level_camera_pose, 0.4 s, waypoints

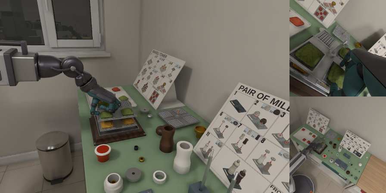R -144 359 630, -3 100 -4, 95 4 30, 25, tips 16 17 107, 17 79 105, 7 34 79, -8 29 72, -17 31 64. Base. Camera 452, 2 40 92, 100 -4 0
R464590407497600496595504530025t500500500i500500500m500500500r500500500l500500500 B500500500

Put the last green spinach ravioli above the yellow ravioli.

R464589408497600496595504530026m500502507r499502506l500501506
